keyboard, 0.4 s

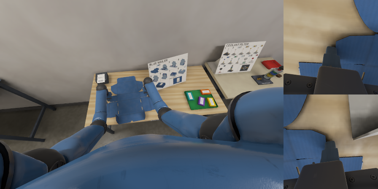R 61 845 495, 5 100 8, 95 -7 31, 0. L -330 844 423, -6 100 6, 100 6 5, 0. Base. Head -10 60. Camera 860, 0 87 50, 100 0 0

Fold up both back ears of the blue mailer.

R> a2 r14 s3 i10 e2 j3 L> d3 r14 s2 i10 q2 j1
